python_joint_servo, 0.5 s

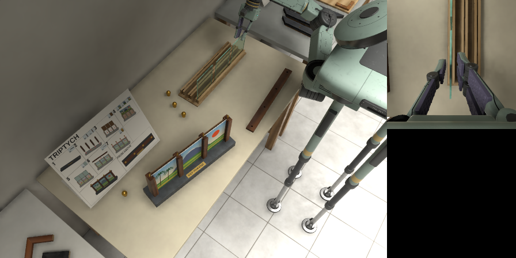R joints 73 99 -65 98 -53 98 -53, 662 -82 177, 0 45 -89, 100 -1 0, 20. Torso joints 606. Base. Camera 89 1081 1360, 31 -42 -85, -80 -59 0
arm.servo_j([1.273, 1.733, -1.133, 1.714, -0.927, 1.709, -0.929])
arm.gripper.move(0.020)
torso.move(0.606)
base.move(0.000, 0.000, 0.000)

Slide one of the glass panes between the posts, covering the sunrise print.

arm.gripper.move(0.000)
